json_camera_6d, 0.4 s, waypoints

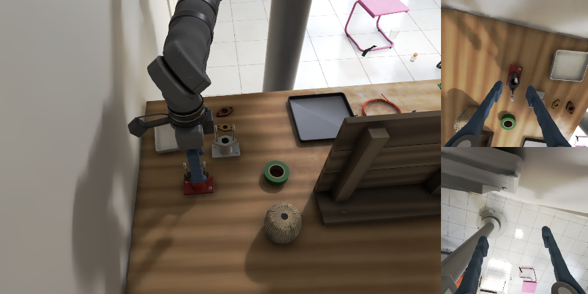R -195 -910 1085, 4 59 81, -47 -70 54, 124. L -52 36 664, 4 59 80, -10 -80 59, 56. Camera 655, -4 -59 -81
{"right": {"position": [-0.195, -0.910, 1.085], "rotation": [-0.884, 0.397, -0.249, -0.467, -0.703, 0.537], "gripper": 0.124}, "left": {"position": [-0.052, 0.036, 0.664], "rotation": [-0.994, 0.107, -0.026, -0.102, -0.798, 0.594], "gripper": 0.056}}

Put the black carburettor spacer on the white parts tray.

{"right": {"position": [-0.195, -0.910, 1.085], "rotation": [-0.883, 0.397, -0.249, -0.467, -0.703, 0.537], "gripper": 0.124}, "left": {"position": [-0.057, 0.061, 0.693], "rotation": [-0.997, 0.079, -0.006, -0.068, -0.802, 0.594], "gripper": 0.056}}
